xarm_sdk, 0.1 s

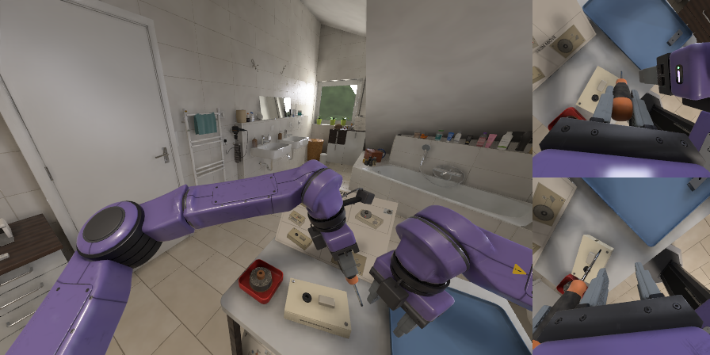R 413 -162 214, 15 1 -99, -81 -57 -13, 48. L 466 -85 266, 10 -40 -91, -96 -29 2, 29. Base. Camera 140 19 590, 90 21 -38, 23 -97 0
right.set_servo_cartesian([412.7, -162.4, 213.7, -172.4, -4.4, -55.2])
right.set_gripper_position(434)
left.set_servo_cartesian([466.2, -84.9, 266.0, 178.6, -24.5, -72.6])
left.set_gripper_position(261)
base.move(0.0, 0.0, 0.0)

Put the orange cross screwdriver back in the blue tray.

right.set_servo_cartesian([447.1, -130.2, 265.3, -176.2, 9.8, -66.9])
right.set_gripper_position(488)
left.set_servo_cartesian([463.1, -69.8, 270.6, 155.7, -26.6, -31.3])
left.set_gripper_position(0)
base.move(0.2, 0.0, 0.0)
